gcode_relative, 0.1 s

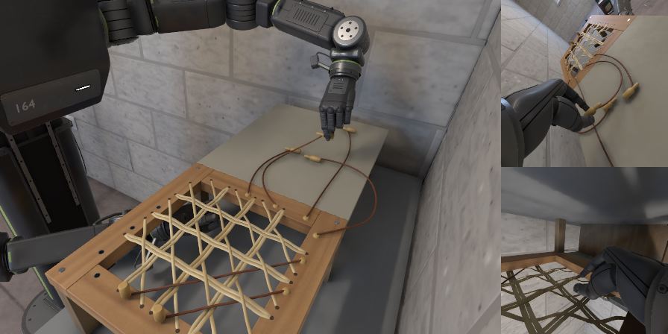R 486 25 860, 75 1 66, 37 82 -44, 6, tips 13 26 105, 13 53 106, 5 37 63, -8 34 56, -18 33 50. L 603 284 957, 15 3 -99, -1 100 2, 3, tips 13 -28 104, 13 -49 105, 5 -38 53, -8 -34 48, -18 -34 44. Base. Camera 731 -315 1261, -39 73 -56, 87 49 3

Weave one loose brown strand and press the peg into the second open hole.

T1 G91 G1 X0.0 Y0.0 Z0.0 A0.0 B0.0 C0.0 S6.8
T2 G91 G1 X-6.4 Y-19.5 Z0.1 A0.6 B-2.2 C2.8 S0.0
T2 M100 (ring) -1.0 -0.9 -0.7
